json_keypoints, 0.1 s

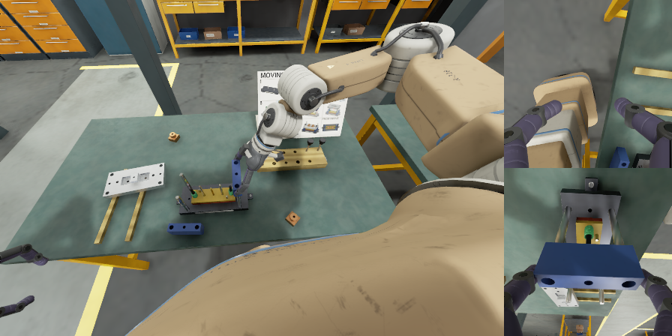R 358 -104 173, 16 44 -88, -94 33 -1, 103, tips 0 -59 147, 0 60 147. L 289 417 171, 0 0 -100, 98 -18 0, 58, tips 0 38 145, 0 -37 146. Base. Head -24 56. Camera 82 -28 631, 51 -23 -83, -41 -91 0
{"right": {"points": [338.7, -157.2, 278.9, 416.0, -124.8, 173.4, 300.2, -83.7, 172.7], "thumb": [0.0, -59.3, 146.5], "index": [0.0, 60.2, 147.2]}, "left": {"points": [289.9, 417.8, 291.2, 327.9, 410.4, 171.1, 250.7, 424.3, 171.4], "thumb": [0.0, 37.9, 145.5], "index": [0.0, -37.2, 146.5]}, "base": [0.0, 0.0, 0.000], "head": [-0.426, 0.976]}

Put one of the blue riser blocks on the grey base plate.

{"right": {"points": [339.0, -157.3, 275.5, 409.3, -122.3, 169.9, 307.7, -86.2, 169.3], "thumb": [0.0, -19.1, 142.7], "index": [0.0, 0.1, 136.3]}, "left": {"thumb": [0.0, 37.7, 145.5], "index": [0.0, -37.1, 146.6]}}
